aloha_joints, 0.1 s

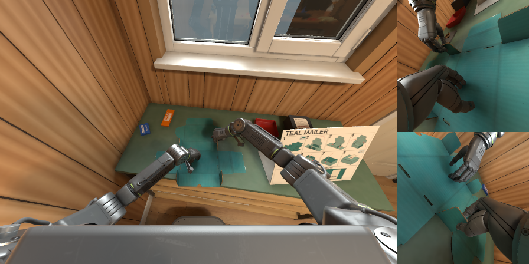R joints 39 25 -54 63 81 -52 -86, 554 -110 47, 28 1 -96, -6 100 -1, 0, tips 12 36 103, 18 45 105, 1 45 105, -10 38 103, -23 40 92. L joints 15 18 -47 91 23 -57 1, 435 23 21, -6 6 -100, -72 69 8, 39, tips 13 -13 105, 18 -65 106, 3 -64 106, -10 -66 102, -23 -67 92. Torso joints 820. Base. Head 0 54. Camera 127 -1 720, 59 0 -81, 0 -100 0
[0.269, 0.318, -0.826, 1.595, 0.401, -0.988, 0.022, 0.49, 0.013, -0.013, 0.105, 0.018, -0.065, 0.106, 0.003, -0.064, 0.106, -0.010, -0.066, 0.102, -0.023, -0.067, 0.092, 0.684, 0.443, -0.946, 1.105, 1.409, -0.910, -1.501, 0.00, 0.012, 0.036, 0.103, 0.018, 0.045, 0.105, 0.001, 0.045, 0.105, -0.010, 0.038, 0.103, -0.023, 0.040, 0.092, 0.820, 0.000, 0.000, 0.000, -0.002, 0.941]

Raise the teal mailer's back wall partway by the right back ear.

[0.269, 0.309, -0.830, 1.557, 0.400, -0.958, 0.012, 0.49, 0.013, -0.013, 0.105, 0.018, -0.066, 0.106, 0.003, -0.065, 0.105, -0.010, -0.066, 0.102, -0.023, -0.067, 0.092, 0.679, 0.446, -0.945, 1.110, 1.409, -0.908, -1.501, 0.00, 0.017, 0.064, 0.087, 0.016, 0.026, 0.095, 0.004, 0.033, 0.099, -0.010, 0.038, 0.103, -0.023, 0.040, 0.092, 0.820, 0.000, 0.000, 0.000, 0.000, 0.941]
